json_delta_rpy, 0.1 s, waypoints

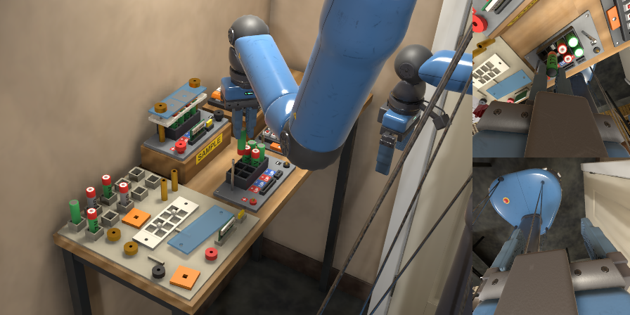R 151 -217 98, 0 0 -100, 0 -100 0, 94. L 429 -48 139, 1 0 -100, -65 -76 -1, 17. Base. Camera -169 864 876, 45 -67 -60, -82 -58 3

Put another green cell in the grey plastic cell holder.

{"right": {"position": {"x": 0.3, "y": 0.3, "z": -0.3}}, "left": {"position": {"x": -0.1, "y": 0.9, "z": -22.3}, "rotation": {"roll": -0.5, "pitch": 0.3, "yaw": 0.1}, "grip": 0.14}, "base": {"forward": 0.0, "left": -0.2, "turn_left": -0.1}}
